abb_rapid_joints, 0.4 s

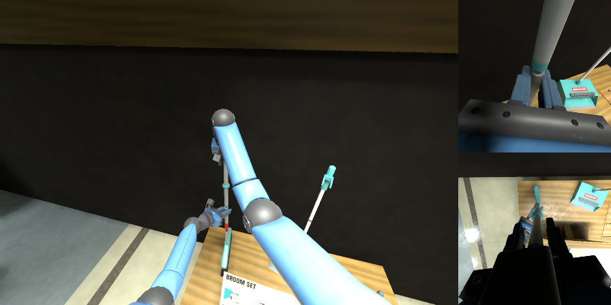R joints -22 66 60 -7 -112 23, 718 16 762, 26 -2 -97, -8 -100 0, 37. L joints -7 25 53 69 -38 100, 715 13 444, 66 -65 -37, -70 -71 0, 18. Torso joints 833. Base. Head 0 34. Camera 119 0 1221, 82 0 -57, 0 -100 0
T_ROB_R: MoveAbsJ [-22.2,65.5,59.9,-7.3,-111.6,23.0], vmax, fine, tool0;
T_ROB_R: g_MoveTo 37.5;
T_ROB_L: MoveAbsJ [-6.8,25.0,53.4,68.9,-37.5,99.6], vmax, fine, tool0;
T_ROB_L: g_MoveTo 17.8;
Set_torso [832.9];
Set_base [0.0,0.0,0.0];
Set_head [0.1,34.4];

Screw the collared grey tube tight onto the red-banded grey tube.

T_ROB_R: MoveAbsJ [-20.2,77.1,35.4,-0.4,-111.2,24.5], vmax, fine, tool0;
T_ROB_L: MoveAbsJ [-6.8,25.0,53.4,68.9,-37.5,99.3], vmax, fine, tool0;
T_ROB_L: g_MoveTo 0.2;
Set_base [0.0,0.1,0.0];
Set_head [0.3,34.5];
